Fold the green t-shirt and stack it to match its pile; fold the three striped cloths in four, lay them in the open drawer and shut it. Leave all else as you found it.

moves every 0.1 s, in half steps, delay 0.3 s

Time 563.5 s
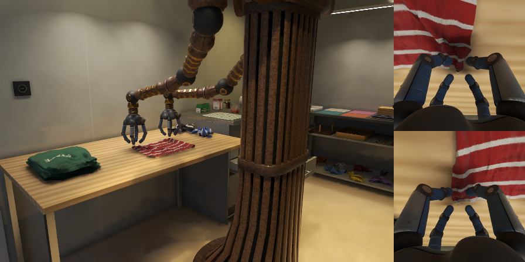C514 R452620738500600500400500499052t500464679i536500679m500536679r464500679e546533695 L400619684500600500501500400051t500536679i536500679m500465679r464500679e486515634

Re493470524
Re491468523
Re489468522
Re488468521
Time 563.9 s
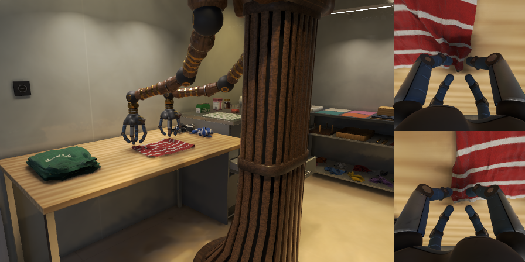C514 R452620738500600500400500499052t500464679i536500679m500536679r464500679e548528701 L400619684500600500501500400051t500536679i536500679m500465679r464500679e486515634

Re486468520
Re484466518
R503496495e488468516 L503496495
R519484479e518486520 L519486479
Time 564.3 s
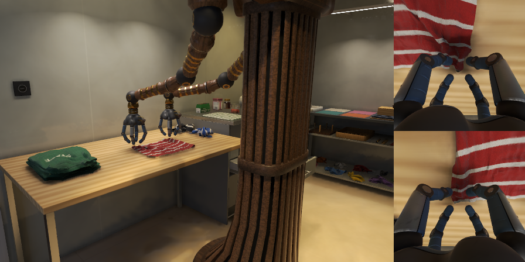C514 R452620738500600500400500499052t500464679i536500679m500536679r464500679e549523706 L400620684500600500501500400051t500536679i536500679m500465679r464500679e486515634

R538472461500500503500e554508524 L538474461502500501500
R548466453502500504500 L549466451503500502500
R549466451 L551466453502500504500e575508504
R547468450502500501500 L546470452500500503500e566504500
